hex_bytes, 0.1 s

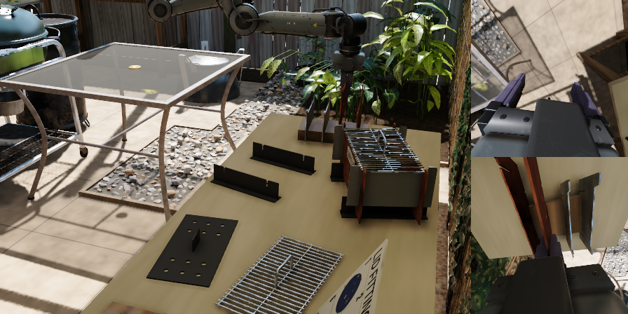R 359 494 1658, -1 100 0, -96 -1 27, 7. L 41 445 2263, 0 100 0, 50 0 -87, 94. Base. Camera 661, 0 40 91, 100 0 0

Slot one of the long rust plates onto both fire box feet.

8C083B7837FF7FD826FFF800800800800800800000800800800
